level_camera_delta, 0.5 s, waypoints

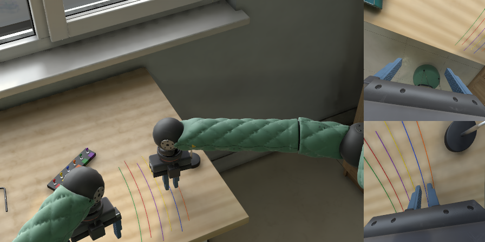R -46 1361 1134, 0 100 0, 95 0 31, 16. L -217 1195 815, 0 100 0, 85 0 53, 110. Camera 2152, -1 70 72, 100 1 0

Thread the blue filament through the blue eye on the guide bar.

R500521501500500500500 L500500500500500500500
